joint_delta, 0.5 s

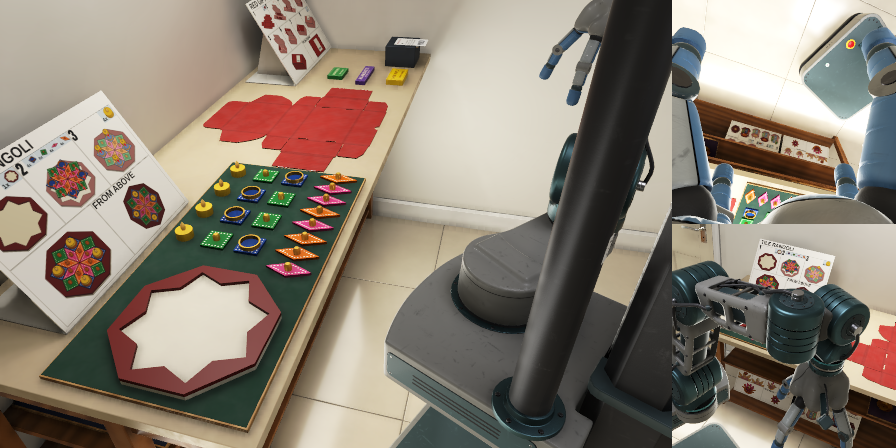R joints 107 -26 7 83 -70 90 -101, 131 -450 275, 0 0 -100, 0 100 0, 160, tips 0 -93 158, 93 0 158, 0 93 158, -93 0 158. Torso joints 533. Base. Camera -157 604 665, 55 -59 -59, -75 -67 -4

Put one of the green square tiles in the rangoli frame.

R489510494505509501491500i500500500 B552506635
